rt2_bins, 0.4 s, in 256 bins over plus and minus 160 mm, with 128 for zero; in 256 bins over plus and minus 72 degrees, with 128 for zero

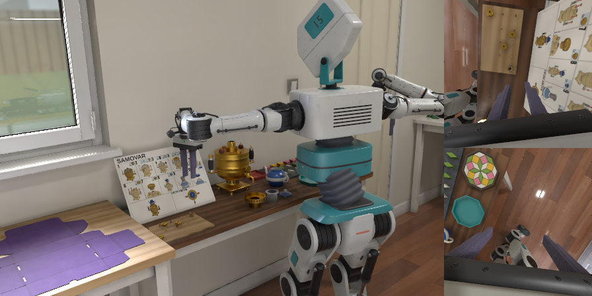R 220 -360 299, 0 0 -100, -85 -53 0, 128. L 343 516 185, 0 0 -100, 86 52 0, 36. Base. Camera -1276 957 730, 91 -33 -25, -35 -93 -4

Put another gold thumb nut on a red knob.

0 128 128 128 128 128 128 0 88 164 99 128 128 158 184 128 128 128
